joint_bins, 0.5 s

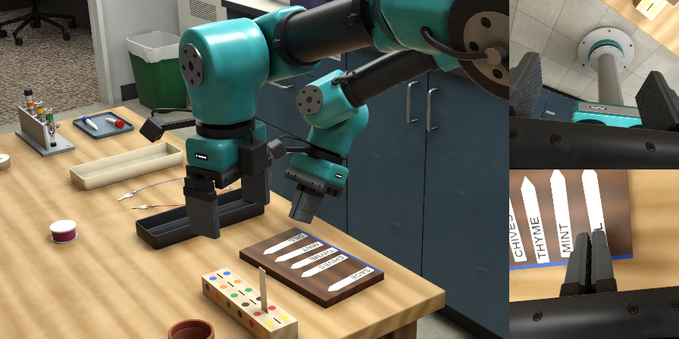R joints -5 53 70 11 49 -78, 773 -145 61, 14 49 -86, 97 -26 1, 2. L joints -14 28 89 -21 69 22, 632 234 268, 0 0 -100, 0 -100 0, 94. Camera 70 953 709, 54 -74 -39, -82 -57 -5

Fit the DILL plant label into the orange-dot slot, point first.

116 142 113 126 127 139 16 128 128 128 128 128 128 255
